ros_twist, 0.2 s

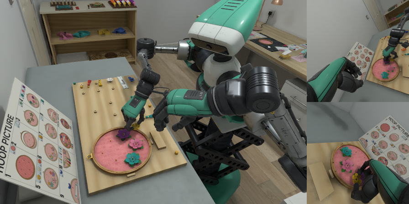R 485 112 883, -1 0 -100, 78 62 -1, 16, tips 17 25 107, 17 67 108, 7 45 63, -10 42 57, -22 41 51. L 440 382 1156, 20 -16 -97, -77 59 -26, 12, tips 15 -33 125, 21 -60 125, 4 -60 126, -12 -61 122, -28 -63 109. Base. Camera 583 724 1504, -21 -76 -61, -97 22 6

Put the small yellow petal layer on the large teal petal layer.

right_twist: {linear: {x: 0.058, y: 0.239, z: 0.005}, angular: {x: 0.02, y: 0.00, z: -0.16}}
right_gripper: {position: 0.001}
right_thumb: {thumb_x: 0.000, thumb_y: 0.000, thumb_z: 0.000}
right_index: {index_x: 0.000, index_y: 0.000, index_z: 0.000}
right_middle: {middle_x: 0.000, middle_y: 0.000, middle_z: 0.000}
right_ring: {ring_x: 0.000, ring_y: 0.000, ring_z: 0.000}
right_little: {little_x: 0.000, little_y: 0.000, little_z: 0.000}
left_twist: {linear: {x: 0.000, y: 0.000, z: 0.000}, angular: {x: 0.00, y: 0.00, z: 0.00}}
left_gripper: {position: 0.012}
left_thumb: {thumb_x: 0.000, thumb_y: 0.000, thumb_z: 0.000}
left_index: {index_x: 0.000, index_y: 0.000, index_z: 0.000}
left_middle: {middle_x: 0.000, middle_y: 0.000, middle_z: 0.000}
left_ring: {ring_x: 0.000, ring_y: 0.000, ring_z: 0.000}
left_little: {little_x: 0.000, little_y: 0.000, little_z: 0.000}
cmd_vel: {linear: {x: 0.000, y: 0.000}, angular: {z: 0.00}}
